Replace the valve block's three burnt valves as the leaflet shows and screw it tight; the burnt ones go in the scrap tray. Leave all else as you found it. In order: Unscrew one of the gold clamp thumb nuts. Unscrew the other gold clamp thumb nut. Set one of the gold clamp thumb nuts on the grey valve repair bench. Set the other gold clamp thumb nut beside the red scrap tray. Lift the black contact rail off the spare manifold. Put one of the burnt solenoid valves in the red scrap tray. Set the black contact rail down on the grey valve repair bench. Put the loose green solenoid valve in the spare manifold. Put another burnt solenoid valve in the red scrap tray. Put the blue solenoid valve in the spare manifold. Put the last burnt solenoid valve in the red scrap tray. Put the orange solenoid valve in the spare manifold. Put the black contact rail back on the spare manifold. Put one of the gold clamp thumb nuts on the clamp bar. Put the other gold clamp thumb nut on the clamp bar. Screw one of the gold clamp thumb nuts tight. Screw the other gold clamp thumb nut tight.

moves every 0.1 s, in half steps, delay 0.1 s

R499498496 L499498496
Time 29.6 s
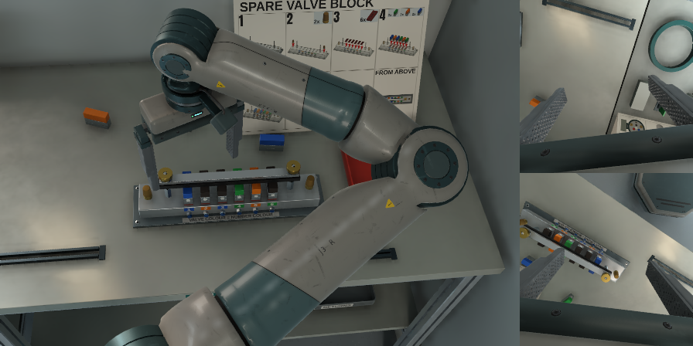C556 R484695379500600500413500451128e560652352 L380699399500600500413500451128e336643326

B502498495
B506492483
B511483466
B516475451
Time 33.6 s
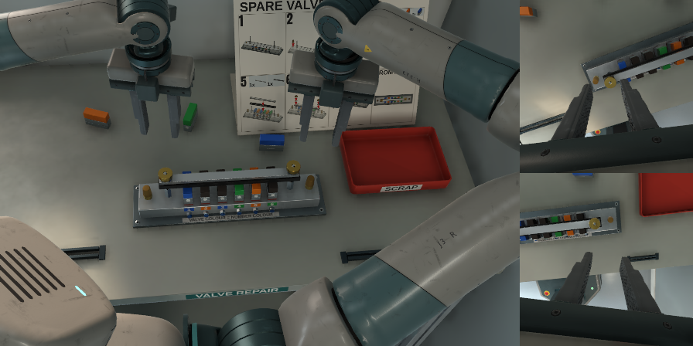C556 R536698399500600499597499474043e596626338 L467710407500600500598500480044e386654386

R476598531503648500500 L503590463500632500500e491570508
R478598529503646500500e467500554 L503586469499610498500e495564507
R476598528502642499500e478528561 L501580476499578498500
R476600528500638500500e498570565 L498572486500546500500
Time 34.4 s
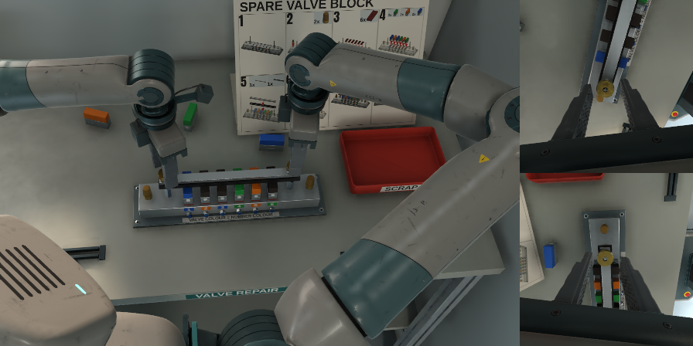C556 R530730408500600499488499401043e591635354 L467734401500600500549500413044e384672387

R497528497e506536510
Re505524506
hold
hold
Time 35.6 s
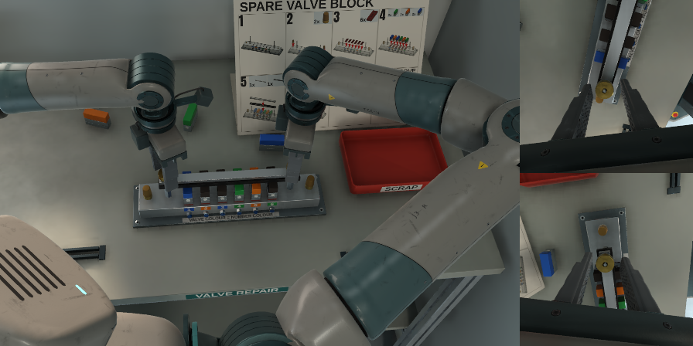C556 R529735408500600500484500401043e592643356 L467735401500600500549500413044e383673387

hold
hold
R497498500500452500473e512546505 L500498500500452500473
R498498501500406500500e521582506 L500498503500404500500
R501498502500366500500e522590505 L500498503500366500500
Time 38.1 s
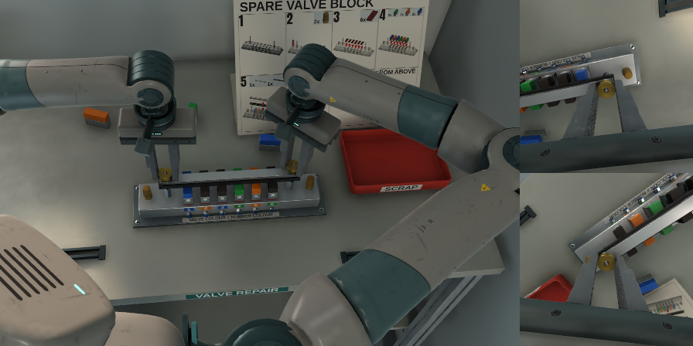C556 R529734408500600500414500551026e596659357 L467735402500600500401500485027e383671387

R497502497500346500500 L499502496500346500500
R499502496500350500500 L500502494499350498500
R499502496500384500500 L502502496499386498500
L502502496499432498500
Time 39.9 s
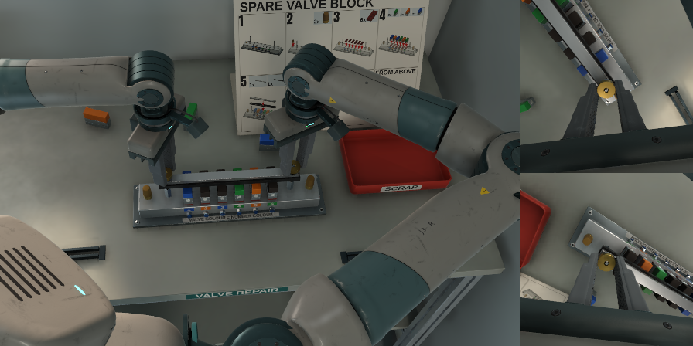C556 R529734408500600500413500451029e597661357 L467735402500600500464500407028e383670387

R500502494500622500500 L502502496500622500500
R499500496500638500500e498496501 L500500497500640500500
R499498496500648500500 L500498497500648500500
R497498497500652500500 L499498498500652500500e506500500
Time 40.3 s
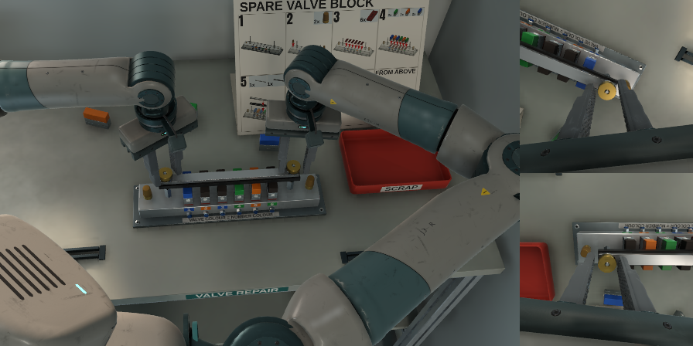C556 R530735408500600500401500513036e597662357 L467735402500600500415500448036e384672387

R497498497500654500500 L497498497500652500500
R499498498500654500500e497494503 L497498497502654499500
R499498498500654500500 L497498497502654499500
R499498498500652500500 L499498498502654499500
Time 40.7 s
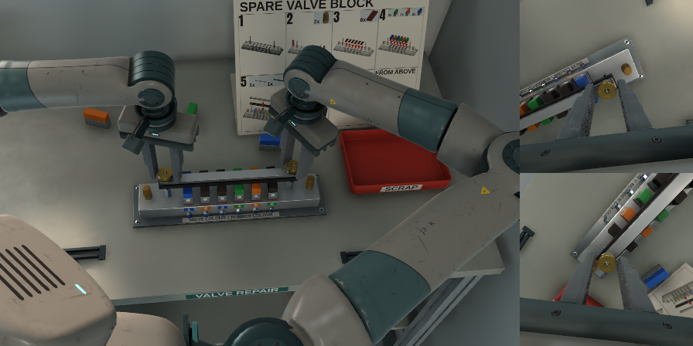C556 R530735408500600500445500583036e597661357 L467735402500600500404500530036e384672387

R497498497500652500500e498496501 L499500498500654500500
R499498498500654500500 L499500498501654502500
R499496498500654500500 L499498498500654500500e506500500
R499496498500654500500 L497498497500654500500
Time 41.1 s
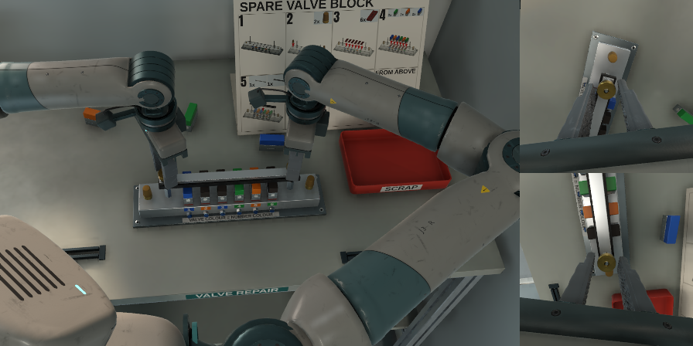C556 R530735408500600499527501596036e597660357 L467735402500600500460500592036e384673387

R497498497500654500500e498494501 L497498497500654500500
R497498497500654500500 L497498497502654499500
R497498497500654500500 L499498498502654499500
R499498498500654500500e497494503 L499498498502652499500e503500500
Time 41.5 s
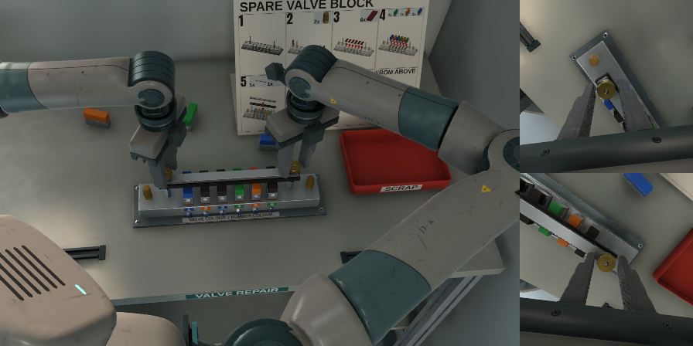C556 R530735408500600499590501543036e597659356 L467735402500600500543500590036e384673387

R499498498500654500500 L499498498500652500500
R499498498500652500500 L500498497500654500500
R499498498500652500500e495494504 L500498497500654500500
R499498498499654498500 L497498497502654499500
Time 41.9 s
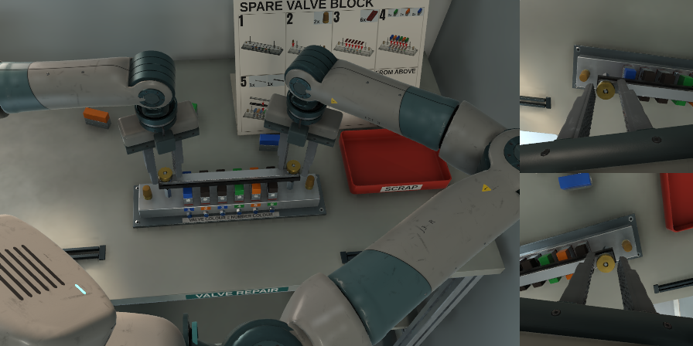C556 R530735408499600500592501460036e597659356 L467735402500600500596500527036e384673387

R499496498499654498500 L497498497502654499500
R497496497499654498500e495492504 L497498497502654499500e500500503
R497496497500654500500 L499498498500654500500
R497498497500628500500 L499498498500628500500
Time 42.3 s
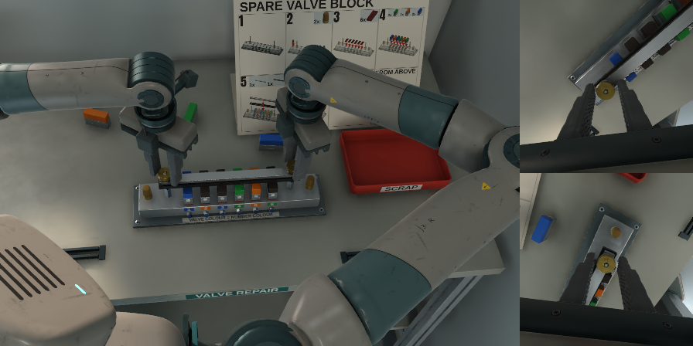C556 R530735408500600500530500405036e596658356 L467735402500600500583500445036e384674387

R497498497500582500500 L499498498500582500500
hold
R499498498
hold
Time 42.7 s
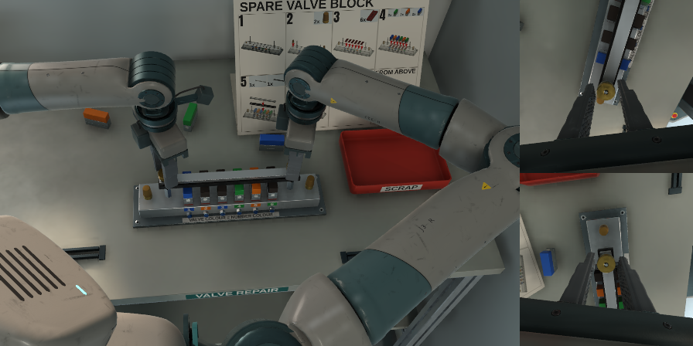C556 R529735408500600500484500401036e596657356 L467735402500600500550500413036e384673387

hold
R499498496500454500481 L497498497500452500481
R497498497500406500500e498502504 L497498497500404500500
R497498497502366499500 L499498496500366500500
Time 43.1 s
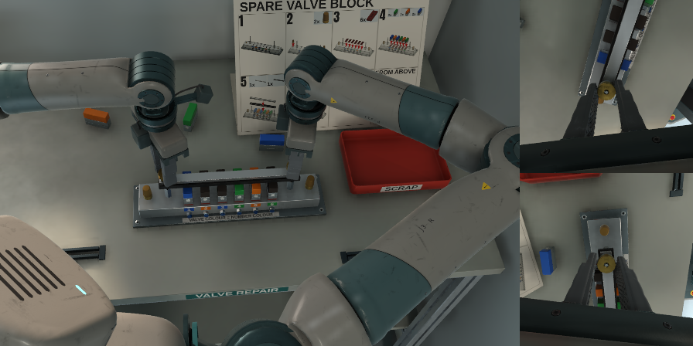C556 R530735408500600500494500400027e596657356 L467735402500600500559500419026e384673387

R497498497502352499500e497504505 L499498496500352500500e503496500
R497498497502348499500 L499498496500348500500
R497498497500346500500e500506503 L499498496500346500500
R497498497500346500500 L499498496500346500500
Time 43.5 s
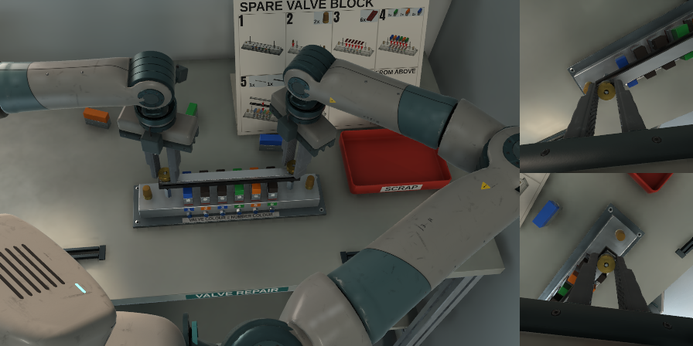C556 R530735408500600500568500427026e596658357 L467735402500600500599500487026e384673387

R499498496500346500500e498500501 L499498496500346500500
R499498496500346500500 L499498496500348500500
R499498496500346500500 L502498496500348500500e506498500
R499496496500346500500 L502498496500346500500
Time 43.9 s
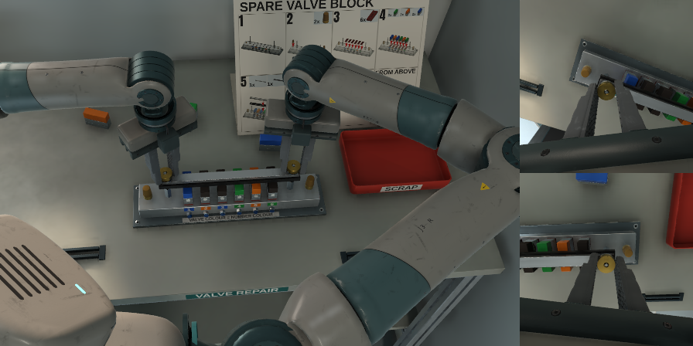C556 R529735408500600500600500504026e596658357 L467735402500600500575500566026e384673387

R499496496500346500500 L502498496500346500500
R499496496500346500500 L502498496500346500500
R500496497500346500500e500512503 L500498497500346500500e500498500
R500496497500346500500 L500498497502346499500
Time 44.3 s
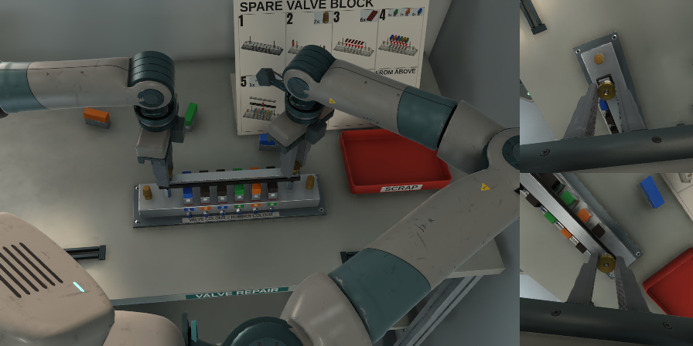C556 R529735408500600500562500578026e597659357 L467735402499600500499500600026e384673387

R500496497500346500500e498502501 L500498497502346499500
R500496497500346500500 L502498499502346499500e503498500
R500496497500346500500 L502498499500346500500
R502496499502346499500 L502498499500346500500
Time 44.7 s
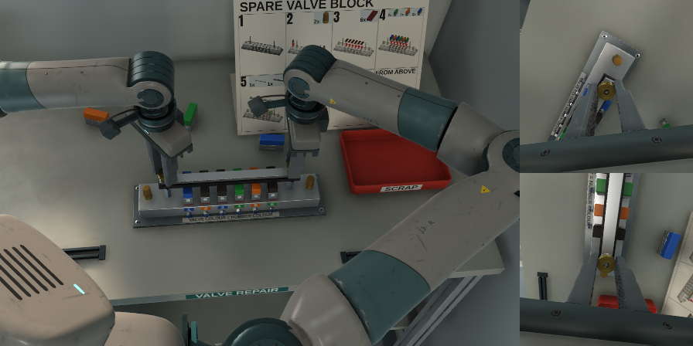C556 R529735408500600500482500598026e597660356 L467735402500600500424500565026e384672387

R502496499502348499500 L502498499500346500500
R502496499502348499500e498508504 L502498499502346499500e500496497
R502496499502346499500 L500498500502346499500
R502496499502346499500e500500500 L500498500500346500500
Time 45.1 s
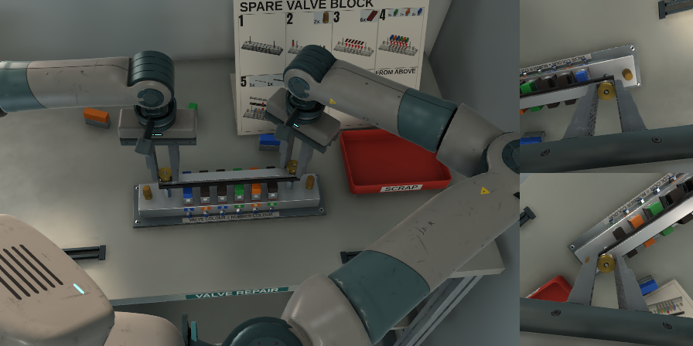C556 R529735408500600499414500551026e597661357 L467735401500600500401500485026e384672387

R502496499502346499500 L499498498500346500500
R500496500502350499500 L499498498500350500500
R500496500500384500500 L499498498500386500500
L499498498500432500500e503494500
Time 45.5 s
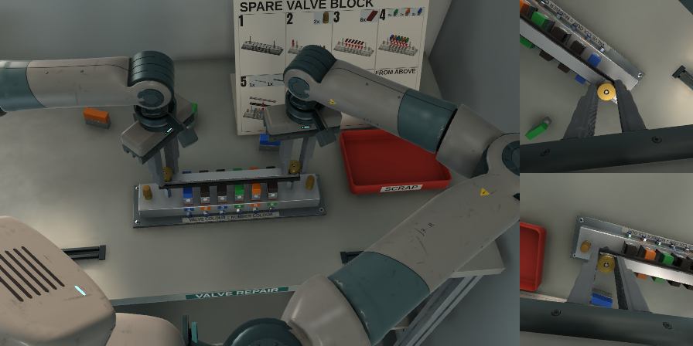C556 R529735408500600500405500469026e597662357 L467735402500600500446500416026e384671387

R499496498500472500500
hold
hold
hold
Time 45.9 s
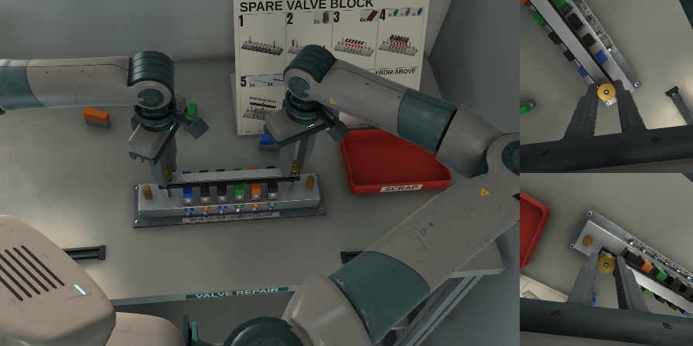C556 R529735408500600499413500451026e597662357 L467735402500600500463500407026e384670387

R499496498501546502510 L499498498500546500510
R499496498500594500500e500494500 L499498498500594500500
R499498498500634500500 L499498498500634500500
R499498498500648500500 L497498497500648500500
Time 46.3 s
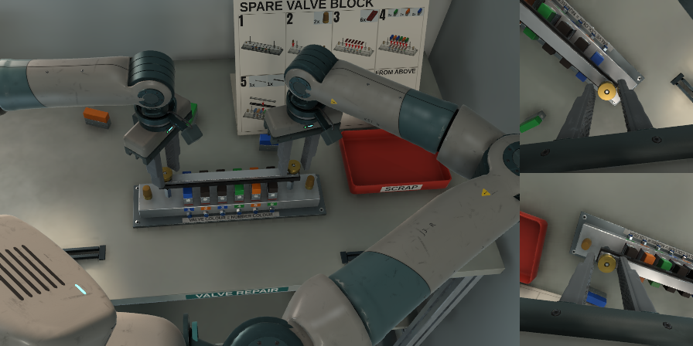C556 R530735408500600500403500478036e597662356 L467735402500600500438500421036e384671387

R499498498500652500500e497496503 L497498497500652500500
R497498497500654500500 L497498497500654500500
R497498497500654500500 L499498498500654500500e506500500
R497498497500654500500 L499498498502654499500
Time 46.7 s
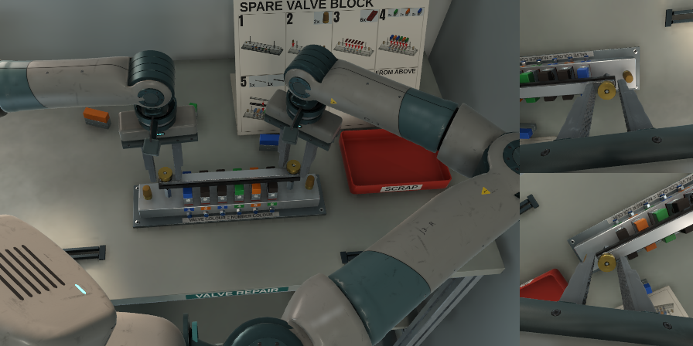C556 R530735408500600500419500558036e597661356 L467735402500600499400500494036e384672387

R499498498500654500500e497494503 L499498498502654499500
R499498498500654500500 L497498497502654499500
R499496498500654500500 L497498497500654500500
R499496498500654500500e498494501 L497498497500654500500
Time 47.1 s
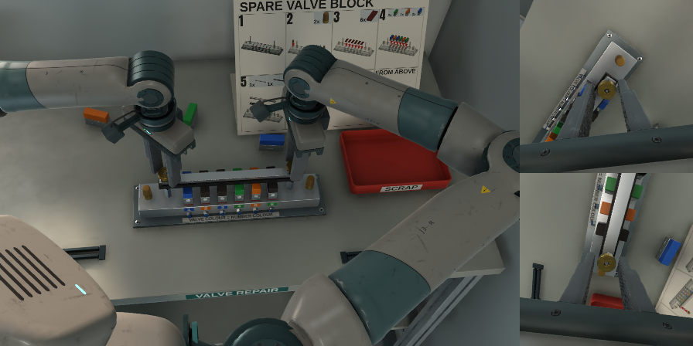C556 R530735408500600500491500600036e597660357 L467735402500600500430500571036e383672387

R499496498500654500500 L499498498500654500500
R497498497500654500500 L499498498502652499500e503496500
R497498497500654500500 L499498498502652499500
R497498497500652500500e498494501 L499498498502654499500
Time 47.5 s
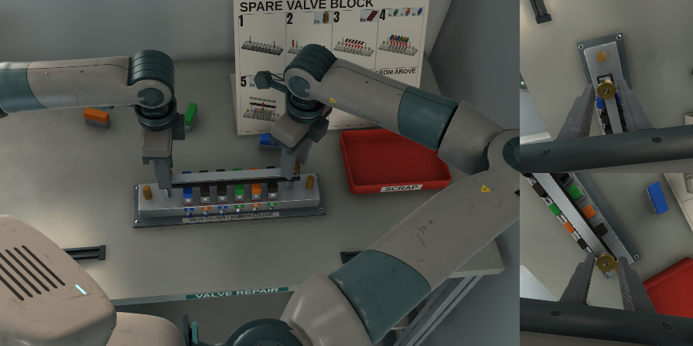C556 R530735408500600500569500572036e596660357 L467735402500600499508501600036e384673387

R500498497500652500500 L497498497502654499500
R500498497500654500500 L499498498502654499500
R499498498500654500500e497494503 L497498497500654500500
R499498498500654500500 L500498497501654502500
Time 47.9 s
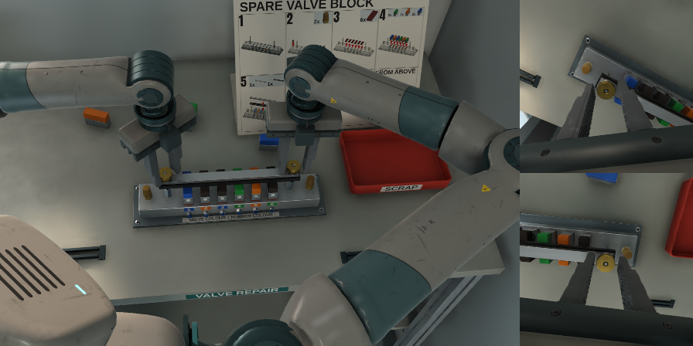C556 R530735408500600500600500495036e597659356 L467735402500600500580500559036e383673387

R499496498500654500500 L500498497500654500500
R497498497500654500500e495492504 L499498498502654499500e503500500
R497498497500654500500 L497498497502652499500
R497498497499652498500 L497498497502652499500
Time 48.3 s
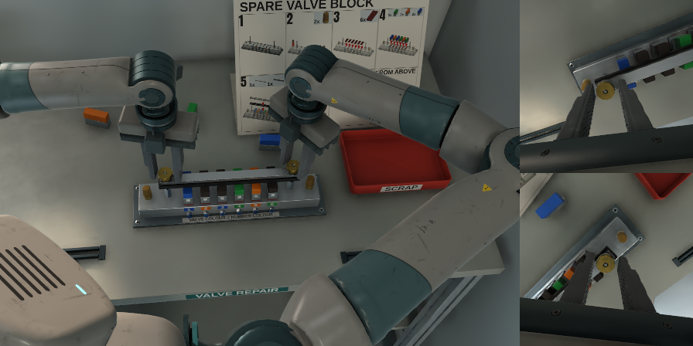C556 R530735408500600500562500421036e597658356 L468735402500600500598500478036e384673387

R497496497499650498500e495492504 L497498497500650500500
R499496498500616500500 L499498498500616500500
R499496498500570500500 L499498498500570500500
hold
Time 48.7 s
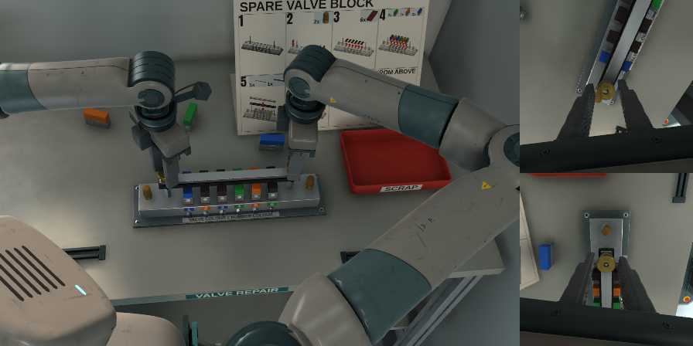C556 R530735408500600500490500400036e596657356 L467735402500600500556500417036e384673387

hold
hold
hold
R499498498500452500481 L497498497500452500481
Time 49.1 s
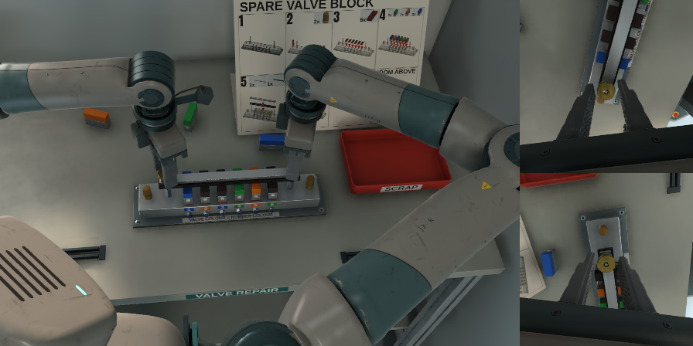C556 R530735408500600500483500401036e596657356 L467735402500600500549500413036e384674387

R497498497500404500500 L497498497500404500500e506496500
R497498497502364499500 L499498496500366500500
R497498497502352499500 L499498496500352500500
R497498497500348500500e498506504 L499498496500348500500
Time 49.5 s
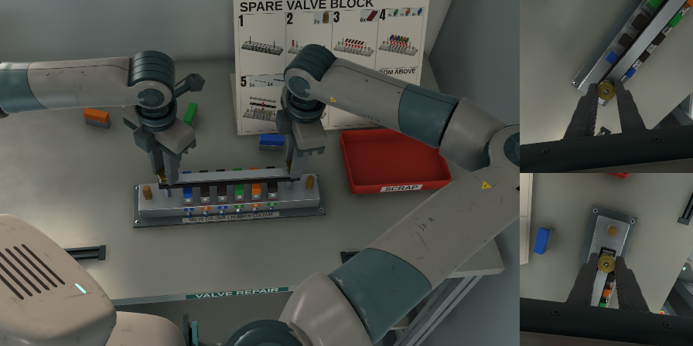C556 R530735408500600500532500405026e596657356 L467735402500600500585500447026e384673387

R497498497500346500500e498506504 L499498496500346500500e503498500
R497498497500346500500 L499498496500346500500
R497498497500346500500 L499498496500346500500
R499498496500346500500e498504501 L499498496500346500500
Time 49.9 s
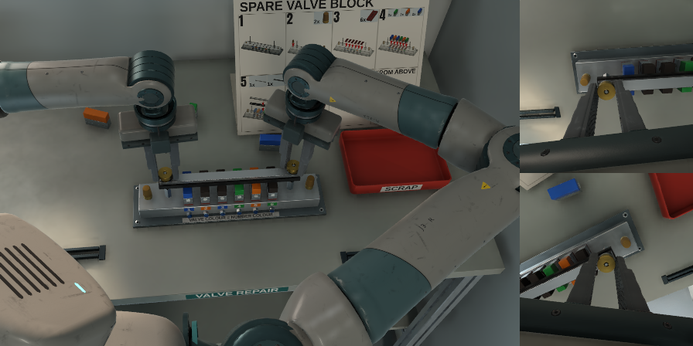C556 R529735408500600500593500462026e596658357 L467735402500600500596500529026e384673387

R499500496500346500500 L500498497500346500500e506498500
R499500496500346500500 L500498497500346500500
R499500496500346500500 L500498497500346500500
R499500496500346500500 L500498497500346500500
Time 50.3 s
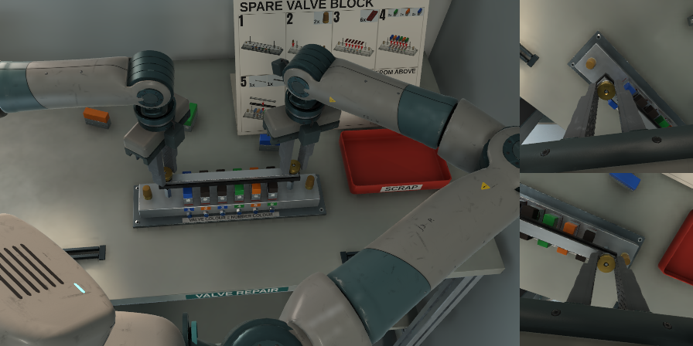C556 R529734408500600500589500545026e596658357 L467735402500600500541500591026e383672387

R500500497500346500500e500514503 L500498497500346500500e503498500
R500500497500346500500 L500498497500346500500
R500500497500346500500e498504501 L500498497500346500500
R500500497500348500500 L500496497500346500500
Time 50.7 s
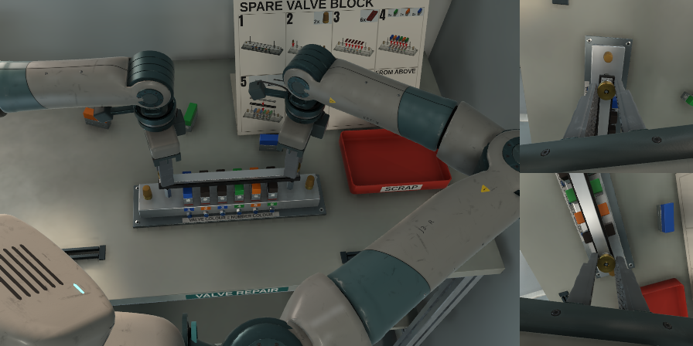C556 R529734408500600500524500597026e597660357 L467735402500600500458500591026e384672387

R500500497500348500500 L500496497500346500500e506496500
R500500497502346499500 L500496497500346500500
R500500497502346499500 L500496497500348500500
R500500497502346499500 L499496498500348500500
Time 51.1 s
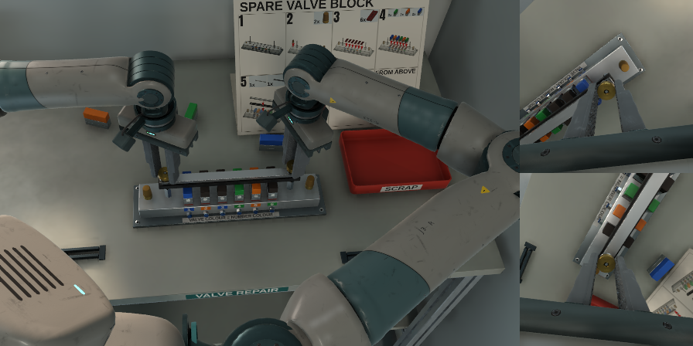C556 R529734408500600500443500582026e597660356 L467735402500600500404500527026e384672387

R500500497500346500500e498504504 L499496498500346500500e500496497
R500500497500346500500 L499496498500346500500
R499500498500346500500 L499496498500346500500
R499500498500350500500e498506504 L499496498500350500500
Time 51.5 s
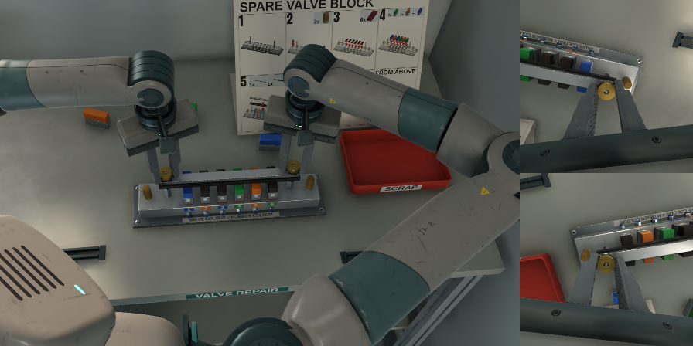C556 R529734408500600500401500510026e597661357 L467735402500600500416500445026e384671387

R499500498500386500500 L499496498500384500500
R499500498500432500500 L499496498500430500500
hold
hold
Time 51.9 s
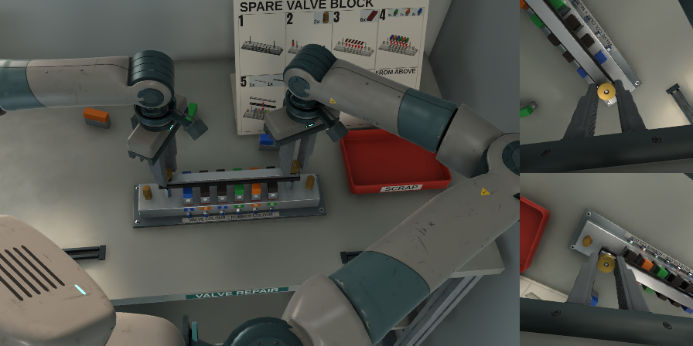C556 R529734408500600500412500453026e597662357 L467735402500600500462500408026e384671387

hold
hold
R499498498
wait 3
R499498498500548500510 L499496498500548500510
R499500498500594500500 L499496498500596500500
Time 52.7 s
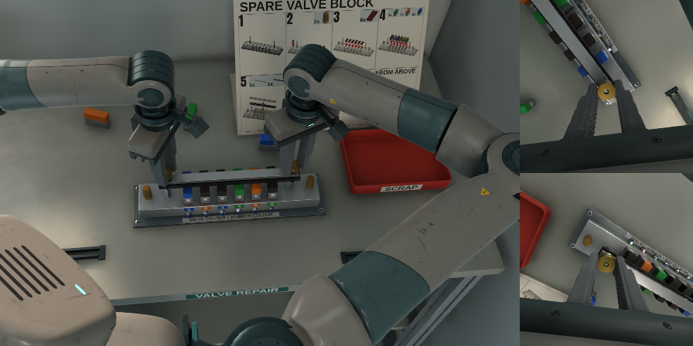C556 R529734408500600500413500451026e597662357 L467735402500600500464500407026e384671387

R499500498500634500500e500496500 L497498497500634500500
R497500497500648500500 L497500497500648500500
R497498497500652500500 L497500497500652500500e503502500
R497498497500654500500 L497498497500654500500
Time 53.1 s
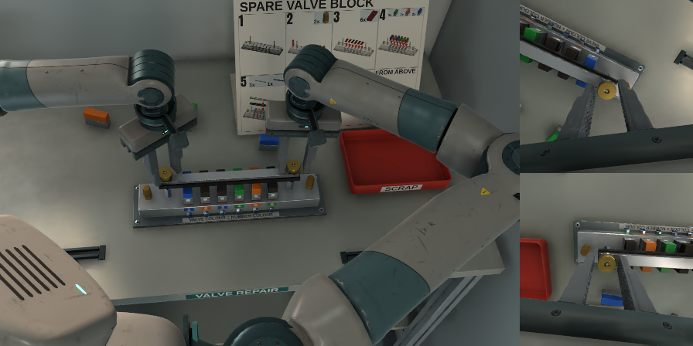C556 R530735408500600500400500509036e597662357 L467734402500600500417500444036e384672387

R499498498500654500500 L499498498500654500500
R499498498500654500500e500494500 L499498498500654500500
R499498498500654500500 L499498498500654500500
R499496498500654500500 L497498497502654499500
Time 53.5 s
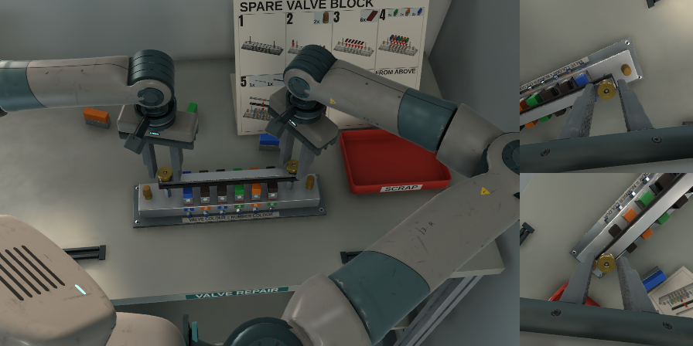C556 R530735408500600500441500581036e597661357 L467734402500600500403500526036e384672387

R497496497500654500500 L499498496502654499500e500502500
R497496497500654500500 L497498497500652500500
R497498497500654500500e498494501 L499498498500652500500
R499498498500652500500 L499498498500654500500
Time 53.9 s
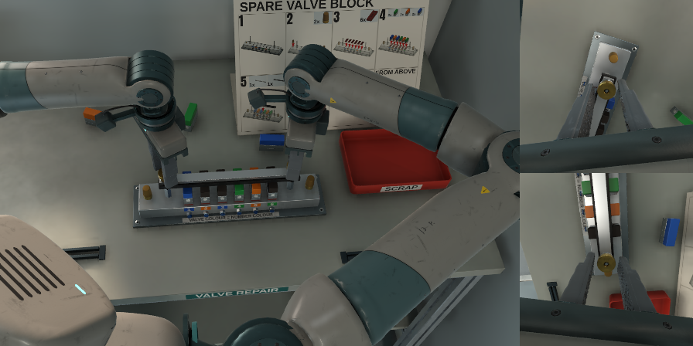C556 R529735408500600500523501597036e597661357 L467734402500600500456500590036e383672387

R499498498500652500500 L499498498500654500500
R499496498500654500500e497494503 L497498497502654499500e503502500
R499498498500654500500 L497498497502654499500
R499498498500654500500 L497498497502654499500
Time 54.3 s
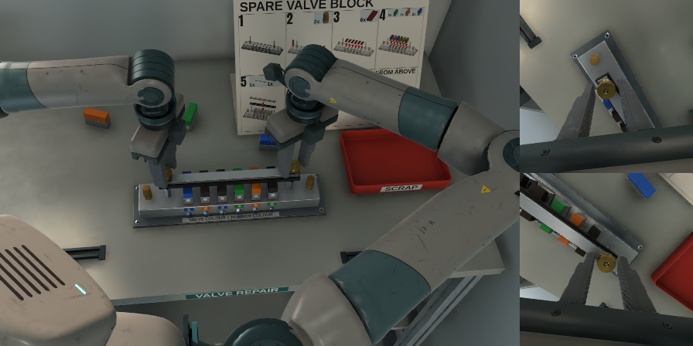C556 R529735408500600500588501547036e597660356 L467734402500600499539500592036e384673387

R497498497500654500500e497494503 L499498498500654500500
R497498497499654498500 L499500498500654500500
R497498497499654498500 L500498497500654500500
R499496498500654500500e495494504 L497498497502654499500e503500500
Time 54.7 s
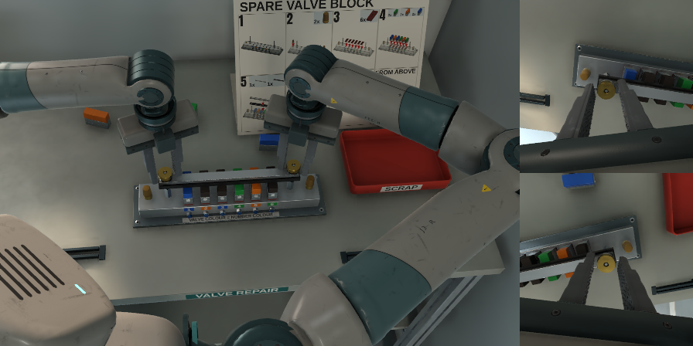C556 R529735408500600500593500464036e597659356 L467734402500600500595500531036e384673387

R499498498500654500500 L499498498502652499500
R500496497500652500500 L499498498502652499500
R499498496500650500500e497496503 L499498498500650500500
R499498498500614500500 L497498497500616500500
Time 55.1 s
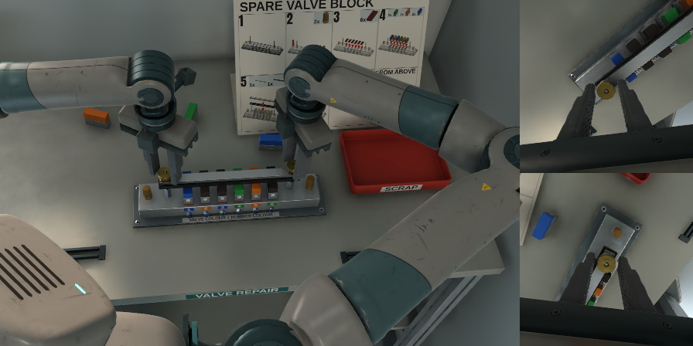C556 R529735408500600500534500406036e597658356 L467734402500600500586500449036e384673387

R499498498500568500500 L497498497500570500500
hold
hold
hold
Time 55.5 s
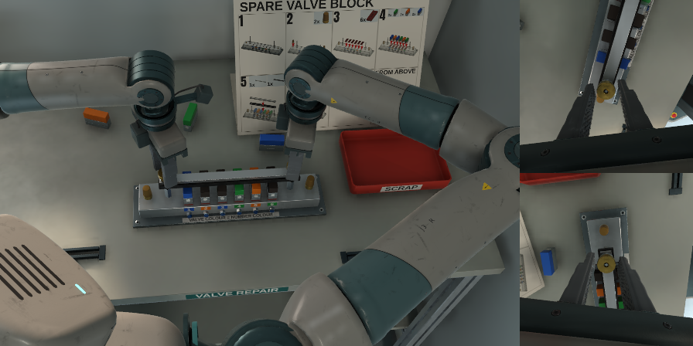C556 R530735408500600500485500401036e597658356 L467734402500600500550500413036e384674387

hold
R497498497500454500480 L499498498500452500481
R497498497502406499500e498508504 L499498498500404500500e503496500
R497498497502366499500e497504505 L499498498500366500500
